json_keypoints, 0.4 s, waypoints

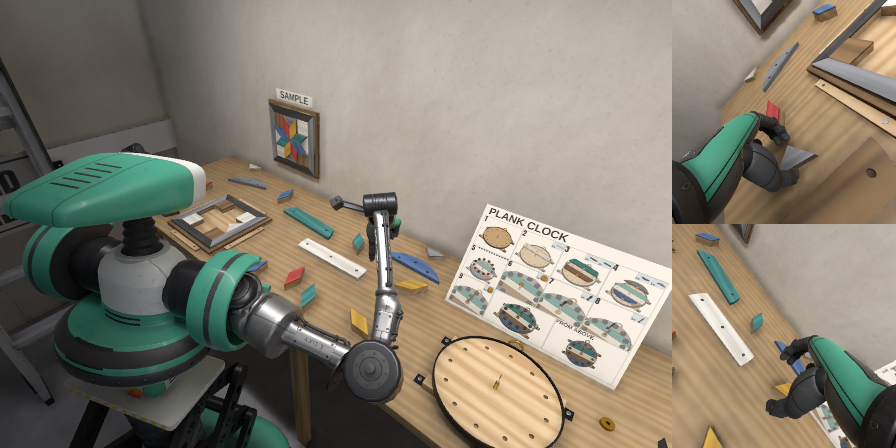R 399 -426 181, -1 0 -100, 100 2 -1, 65, tips 15 7 125, 24 87 125, 6 87 125, -10 40 66, -22 40 59. L 668 466 37, 0 0 -100, -85 52 0, 44, tips 15 -17 124, 24 -77 125, 6 -76 125, -10 -40 66, -21 -39 60. Base. Camera -338 -543 764, 79 24 -57, 31 -95 2
{"right": {"points": [399.9, -426.3, 301.3, 356.5, -426.9, 181.6, 441.6, -425.5, 181.0], "thumb": [15.1, 6.8, 124.6], "index": [23.7, 86.5, 125.5], "middle": [6.2, 87.3, 125.2], "ring": [-9.9, 39.9, 65.6], "little": [-21.5, 39.6, 59.1]}, "left": {"points": [667.8, 465.0, 156.7, 640.2, 482.3, 36.9, 694.8, 448.8, 36.6], "thumb": [15.3, -17.5, 124.4], "index": [23.6, -76.7, 125.3], "middle": [6.2, -76.5, 125.4], "ring": [-10.0, -39.9, 65.9], "little": [-21.0, -39.0, 59.8]}, "base": [0.0, 0.0, 0.000]}

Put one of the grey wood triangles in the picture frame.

{"right": {"points": [399.9, -427.1, 301.4, 356.9, -427.5, 181.6, 442.0, -426.1, 181.2], "thumb": [15.1, 6.5, 124.7], "index": [23.7, 86.3, 125.5], "ring": [-9.9, 39.8, 65.4], "little": [-21.3, 39.6, 59.1]}, "left": {"points": [666.5, 466.0, 140.7, 645.1, 479.2, 20.5, 689.9, 451.8, 21.0], "thumb": [15.3, -22.5, 124.4], "index": [23.6, -69.9, 125.3], "middle": [6.1, -69.7, 125.4], "ring": [-9.8, -40.3, 65.9], "little": [-21.1, -39.0, 59.2]}, "base": [0.0, -0.1, 0.000]}
